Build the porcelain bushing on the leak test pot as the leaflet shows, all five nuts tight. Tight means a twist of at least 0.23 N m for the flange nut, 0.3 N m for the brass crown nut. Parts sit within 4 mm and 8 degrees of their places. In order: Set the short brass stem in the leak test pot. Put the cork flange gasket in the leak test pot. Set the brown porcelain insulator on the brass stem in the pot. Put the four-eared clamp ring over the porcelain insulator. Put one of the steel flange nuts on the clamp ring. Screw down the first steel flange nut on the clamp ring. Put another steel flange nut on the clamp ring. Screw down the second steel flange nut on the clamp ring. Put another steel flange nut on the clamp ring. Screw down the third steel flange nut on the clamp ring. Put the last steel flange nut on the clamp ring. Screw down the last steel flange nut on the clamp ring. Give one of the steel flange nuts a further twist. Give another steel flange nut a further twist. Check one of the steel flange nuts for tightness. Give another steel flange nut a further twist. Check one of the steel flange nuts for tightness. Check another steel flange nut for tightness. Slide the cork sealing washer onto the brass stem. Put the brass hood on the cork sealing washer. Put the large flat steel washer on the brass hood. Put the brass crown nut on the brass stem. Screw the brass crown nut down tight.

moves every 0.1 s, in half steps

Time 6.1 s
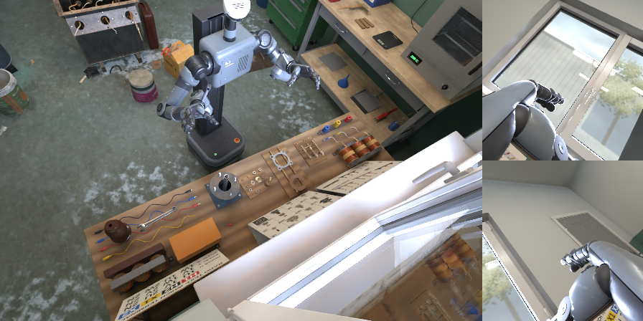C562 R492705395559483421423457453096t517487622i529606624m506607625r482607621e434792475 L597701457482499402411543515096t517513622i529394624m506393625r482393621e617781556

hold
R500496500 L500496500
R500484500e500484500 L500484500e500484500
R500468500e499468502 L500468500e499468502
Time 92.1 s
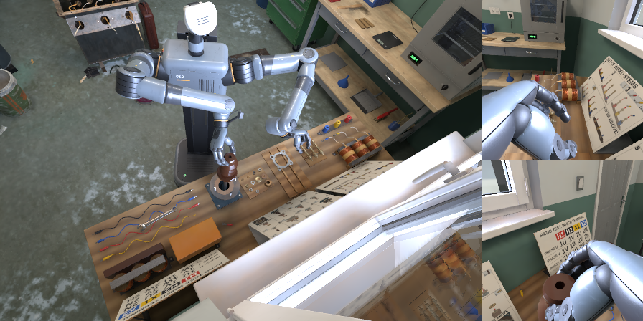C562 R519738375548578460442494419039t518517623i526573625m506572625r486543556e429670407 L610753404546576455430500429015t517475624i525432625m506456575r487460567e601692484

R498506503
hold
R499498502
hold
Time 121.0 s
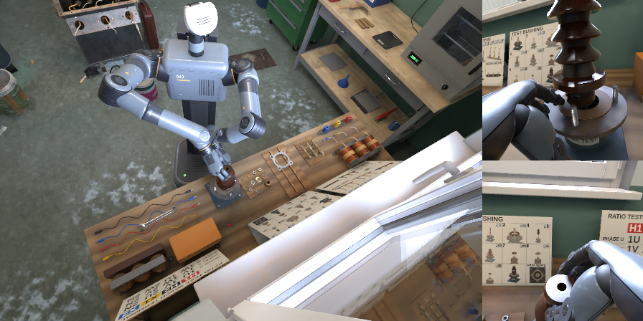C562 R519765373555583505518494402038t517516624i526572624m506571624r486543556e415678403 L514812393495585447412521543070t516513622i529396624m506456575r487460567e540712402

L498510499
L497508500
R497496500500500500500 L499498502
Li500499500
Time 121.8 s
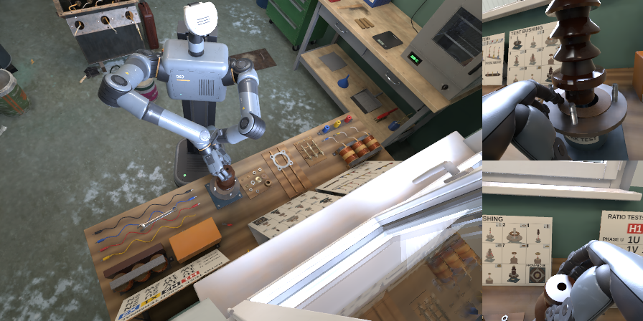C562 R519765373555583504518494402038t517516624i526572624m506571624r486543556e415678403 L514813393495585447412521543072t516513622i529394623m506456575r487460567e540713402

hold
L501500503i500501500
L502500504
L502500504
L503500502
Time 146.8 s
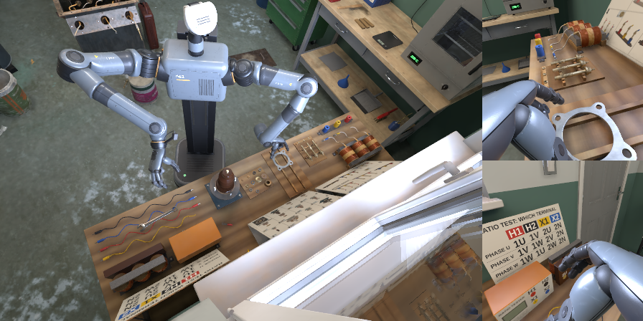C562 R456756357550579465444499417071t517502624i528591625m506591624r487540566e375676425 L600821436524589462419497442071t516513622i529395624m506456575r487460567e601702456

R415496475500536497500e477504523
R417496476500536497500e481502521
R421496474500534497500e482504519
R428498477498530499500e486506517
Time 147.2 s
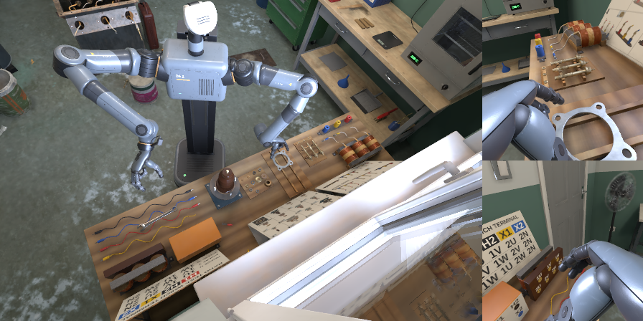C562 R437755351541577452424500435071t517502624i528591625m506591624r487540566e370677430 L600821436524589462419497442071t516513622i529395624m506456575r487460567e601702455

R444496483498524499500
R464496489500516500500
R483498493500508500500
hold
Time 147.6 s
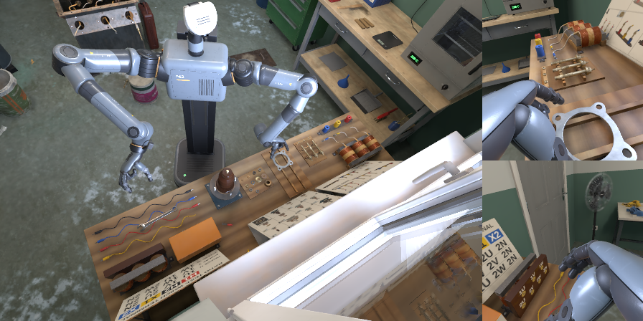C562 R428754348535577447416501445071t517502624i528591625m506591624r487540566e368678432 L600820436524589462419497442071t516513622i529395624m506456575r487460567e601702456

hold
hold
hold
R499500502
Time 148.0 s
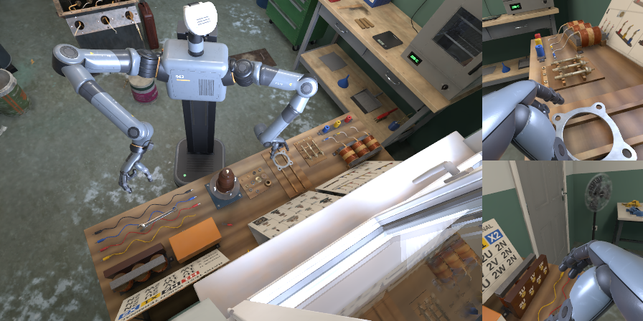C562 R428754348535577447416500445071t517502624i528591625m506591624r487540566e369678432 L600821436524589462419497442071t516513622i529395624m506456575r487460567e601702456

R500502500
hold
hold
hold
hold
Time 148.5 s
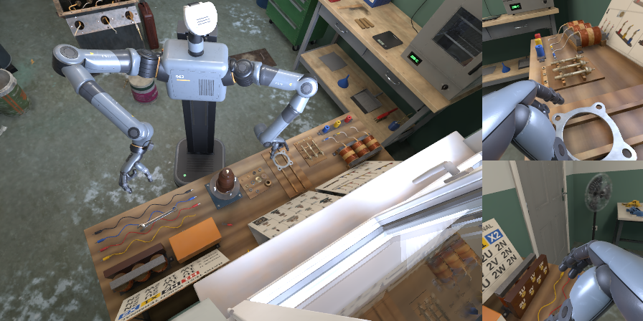C562 R428754348535577447416500445071t517502624i528591625m506591624r487540566e369678432 L600821436524589462419497442071t516513622i529395624m506456575r487460567e601702456

L503512500
L504524498e500522490
L504530498e500528490
L504528498e497522483
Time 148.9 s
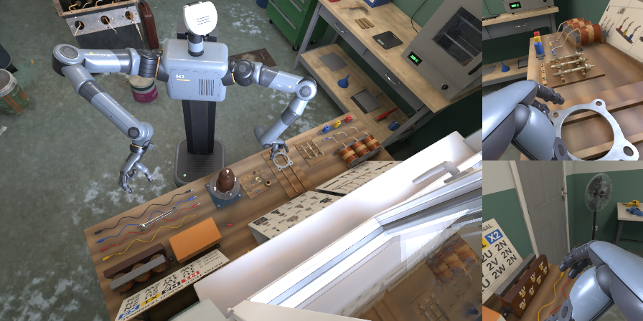C562 R428754348535577447416500445071t517502624i528591625m506591624r487540566e369677431 L601825435525589462419498442071t516513622i529395624m506456575r487460567e601706454

L501524498
L500518500
R498500499
L499502502
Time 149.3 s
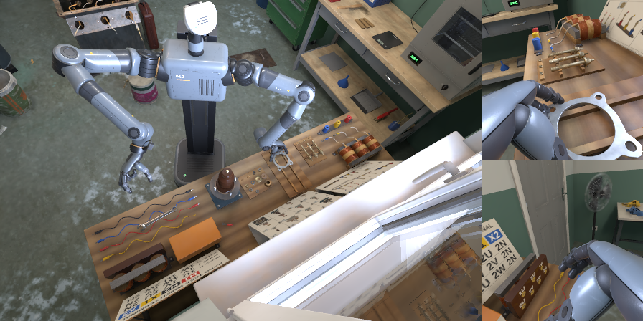C562 R428754348535577447416500445071t517502624i528591625m506591624r487540566e369677431 L601829435524589462419497442071t516513622i529395624m506456575r487460567e601709451

Lt500491502i499507501
Li499507502
Lt500486503i499512503m500500498r500500498
Lt501482503i499517503m500500497r500500497
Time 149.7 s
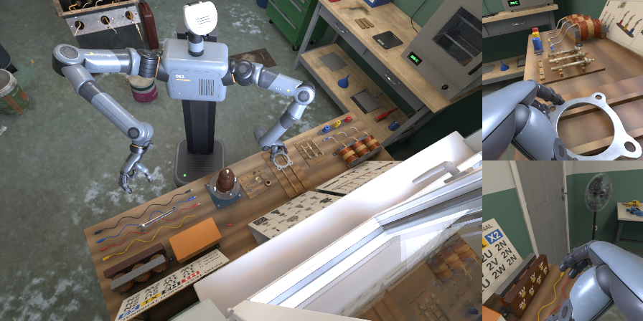C562 R428754347535577447416500445071t517502624i528591625m506591624r487540566e369677431 L601829435524589462419497442063t516507623i529399625m506456575r487460566e601709451

Lt501479503i499521503
Lm500500497r500500497
Li498520502m500500497r500500497
Lm500500497r500500497
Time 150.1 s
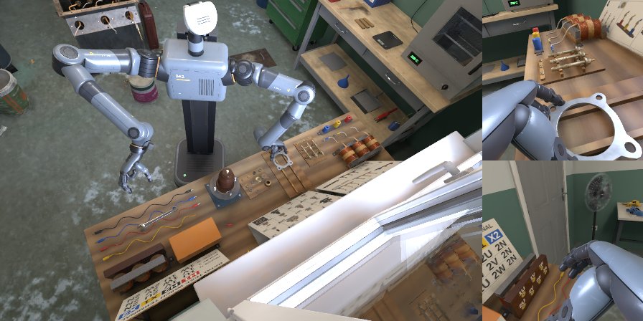C562 R428754348535577447416500445071t517502624i528591625m506591624r487540566e369677431 L601829435524589462419497442061t516506624i528401625m506456571r487460562e601709451

Lm500500497r500500497
L500500500
L498490499t502479503m500500497r500499497
L498478499
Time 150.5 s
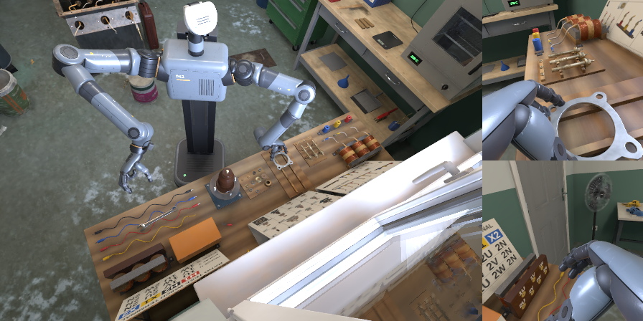C562 R428754347535577447416500445071t517502624i528591625m506591624r487540566e369677431 L601827435524589462419497442061t515506624i528401625m506456567r487459559e601708452

L500464500m500500497
L500450500r500499499
L493432495
L482420487500504500500t503480502m500499498r500499499
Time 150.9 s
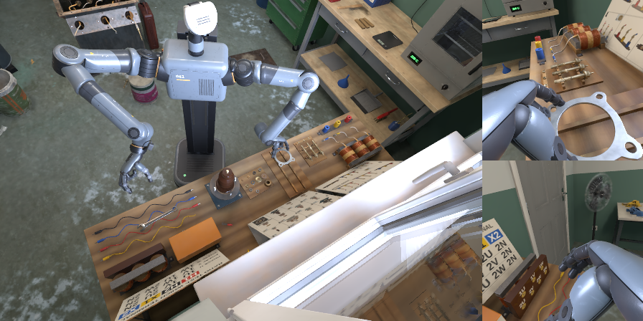C562 R428754347535577447416500445071t517502624i528591625m506591624r487540566e369677431 L600815434524589462419497442061t515506624i528401625m506456564r487458557e602700461

L462420474500510500500
L446424462498514499500
L436430455498516499500
L431434452500518500500
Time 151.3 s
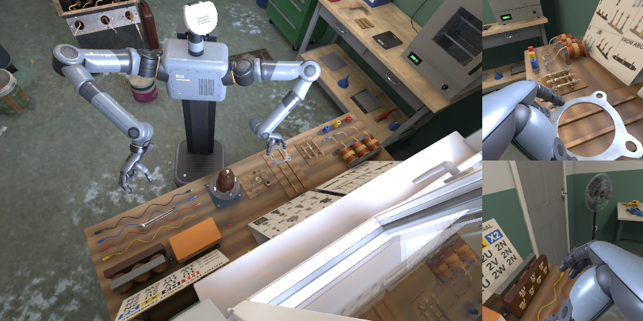C562 R428754348535577447416500445071t517502624i528591625m506591624r487540566e369677431 L588799426520589460413497451061t515506623i528401625m506455563r487458557e602694469

L432436450500518500500
L434438454498518499500
L446452465498516499500t504480503r500499500
L461464473499514502500e492488480
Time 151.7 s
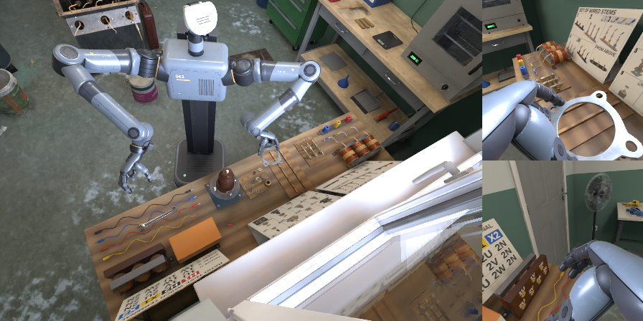C562 R428754347535577447416500445071t517502624i528591625m506591624r487540566e369677431 L575787417515589457407497462061t516506624i528401625m506455563r486457557e601692465

L467472477499512502500e487474469
L469470478500512500500e481462460
L466466476500514500500e471444451
L459460471500518500500e458428444
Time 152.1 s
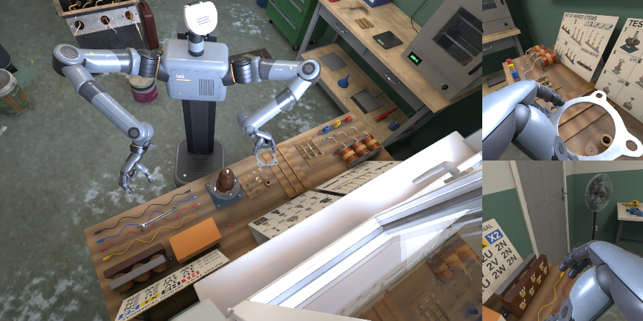C562 R428754347535577447416500445071t517502624i528591625m506591624r487540566e369677431 L567780412510589456404496472061t516506624i528401625m506455563r486457557e597684457

L455454466500520500500e449422450
L449450462500524500500e449428465
L442444457500528500500e452436479
L440440456500530500500e457440495
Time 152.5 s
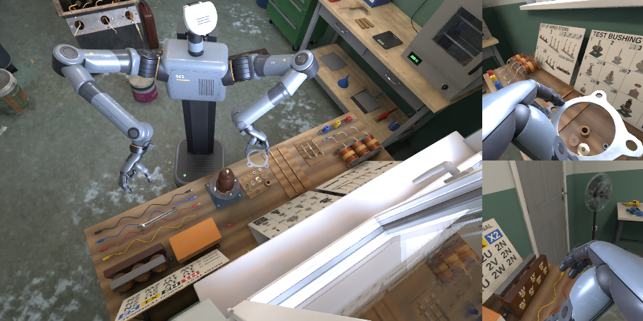C562 R428754347535577447416500445071t517502624i528591625m506591624r487540566e369677431 L555768403501589455400497491061t517506624i528401625m506455563r486457557e587668448

L439440458499532502500e470458508
L436448458499530502500e489486502
L435460457499524502500e497508483
L436476455500516500500e476502457
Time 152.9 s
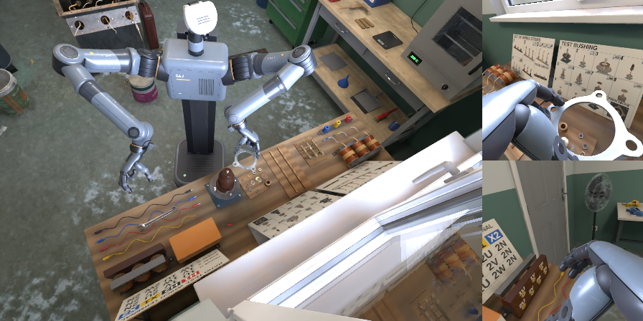C562 R428754348535577447416500445071t517502624i528591625m506591624r487540566e369677431 L540758395492589455401496510061t517506624i528401625m506455563r486457557e582663447

L434490454500510500500
L432500458499506502500
L433508463
L445510471
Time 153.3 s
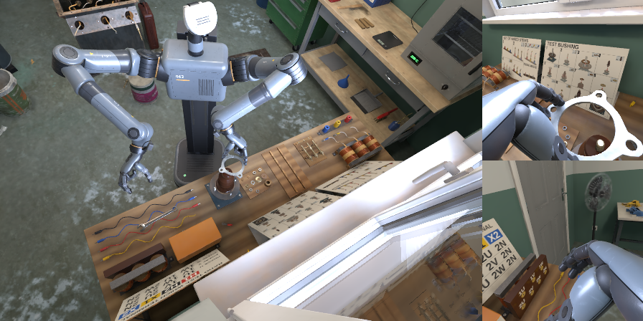C562 R428755347535577447416500445071t517502624i528591625m506591624r487540566e369677431 L526759386491589456401497514061t517506624i528401625m506455563r486457557e570661433

L460508477
L479504488
hold
hold
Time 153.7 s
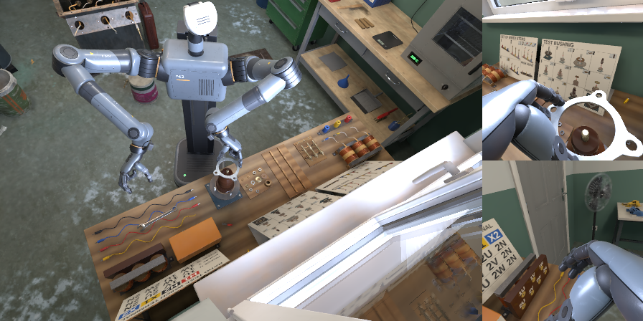C562 R428754347535577447416500445071t517502624i528591625m506591624r487540566e369677431 L522760383490589455401496514061t517506624i528401625m506455563r486457557e564662428

hold
hold
hold
L501500498
hold
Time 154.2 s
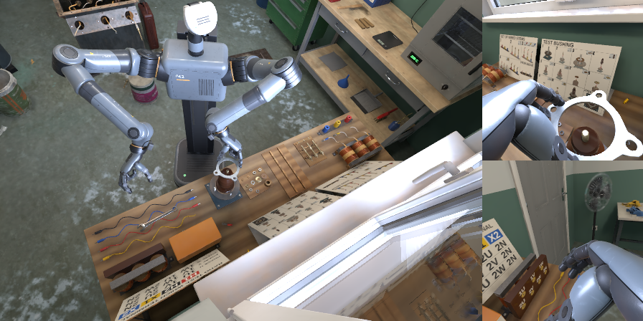C562 R428754347535577447416500445071t517502624i528591625m506591624r487540566e369677431 L522760383490589455401496514061t517506624i528401625m506455563r486457557e565662428

L503500500
hold
hold
hold
L500512500506502499500
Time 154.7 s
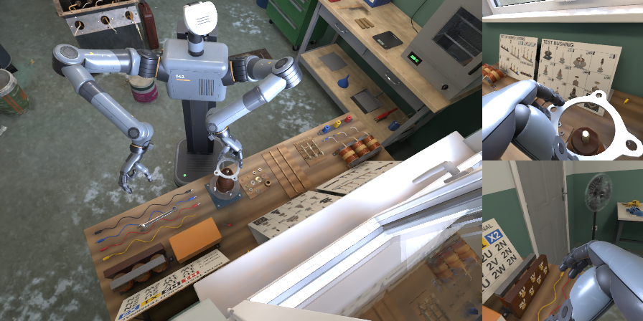C562 R428754347535577447416500445071t517502624i528591625m506591624r487540566e369677431 L522760383490589455401496514061t517506624i528401625m506455563r486457557e565662428

L500526500511502498500
L501538498511502498500
R500500500 L500546497508500499500
L498554499504500498500t501480502i498520502e472520466
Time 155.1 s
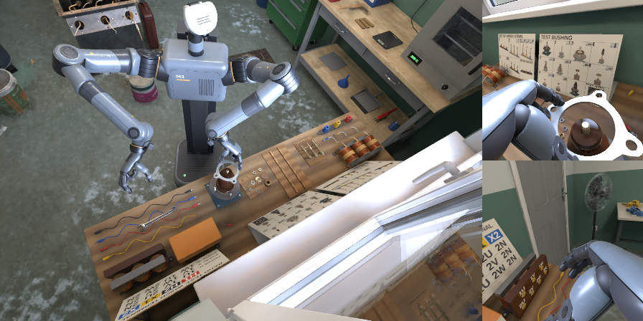C562 R428754348535577447416500445071t517502624i528591625m506591624r487540566e369677431 L522768383491592462401496515061t517506624i528401625m506455563r486457557e563666423

L500556500
L500546500
L500534503
L502518501t503481502
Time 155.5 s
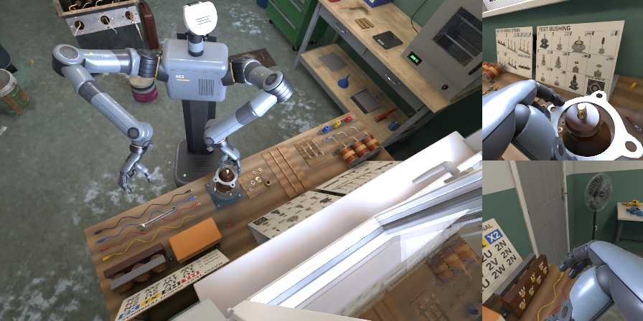C562 R428754347535577447416500445071t517502624i528591625m506591624r487540566e369677431 L522778383492592462401497515061t515505624i528401625m506455563r486457557e558671417

hold
hold
hold
L500512500502498501500
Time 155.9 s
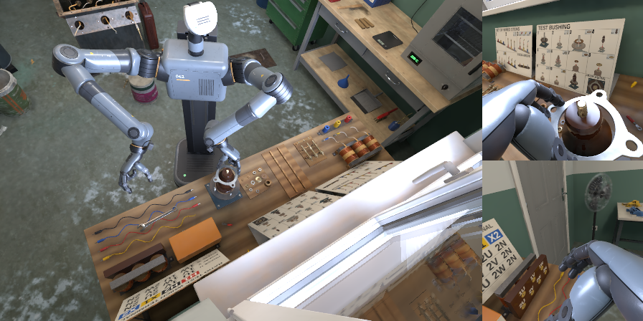C562 R428754348535577447416500445071t517502624i528591625m506591624r487540566e369677431 L522779383492592462401497515060t515505624i528402625m506455563r486457557e558671417

L500526500t504481502
L500536500502498501500
L498542499
L499544502
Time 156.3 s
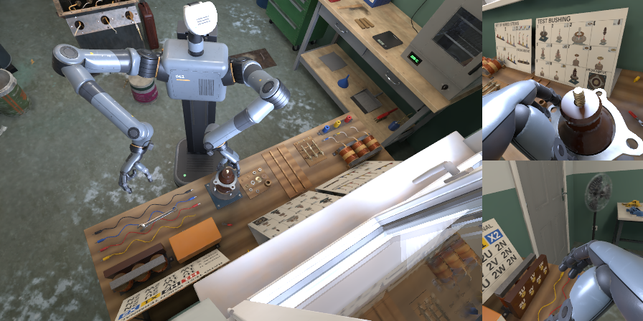C562 R428754348535577447416500445071t517502624i528591625m506591624r487540566e369677431 L522786383492593463401496513060t516505624i528402625m506455563r486457557e556676413

L499544502
L500544500
L500544500
L500540500
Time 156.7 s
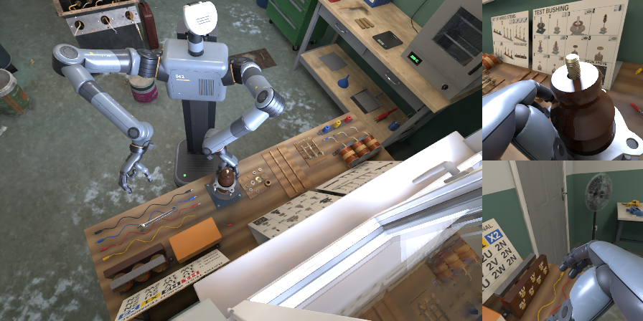C562 R428754348535577447416500445071t517502624i528591625m506591624r487540566e369677431 L522796383492593463401496513060t517505624i528402625m506455563r486457557e552683409

L500534500
L499520502
hold
hold
